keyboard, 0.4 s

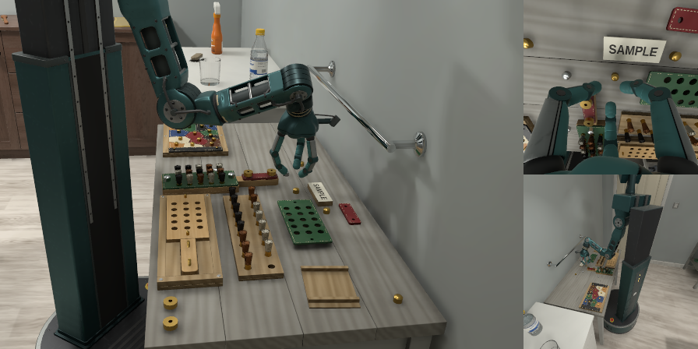R 103 512 1116, -1 100 1, -28 1 -96, 33, tips 0 -25 153, 22 12 152, -22 12 152. Base. Camera 576, 2 43 90, 100 -5 0

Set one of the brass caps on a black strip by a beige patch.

> d6 f20 s6 e1
